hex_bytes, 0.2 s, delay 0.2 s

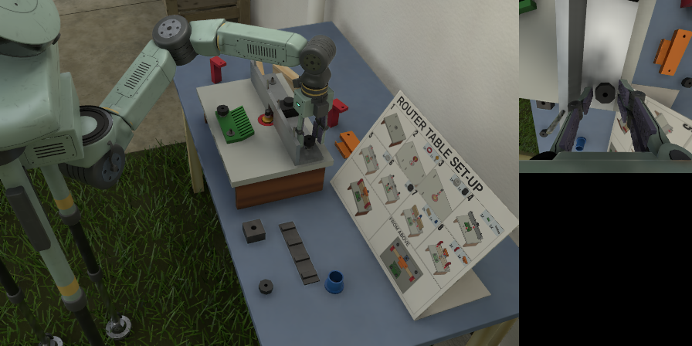R 135 861 986, 0 100 0, 89 0 45, 41. Base. Camera 1030, 0 71 70, 100 -1 0

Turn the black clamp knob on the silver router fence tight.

800800800800800800C55800800800
